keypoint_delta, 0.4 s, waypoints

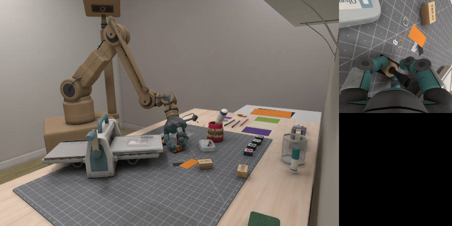R 33 360 891, 19 80 -58, -70 -30 -65, 32, tips 0 -29 119, 18 10 115, -26 15 119. Camera 396, -1 24 97, 100 2 0

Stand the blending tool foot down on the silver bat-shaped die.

R500498500510503509491495491t500493501i511506504m495502501
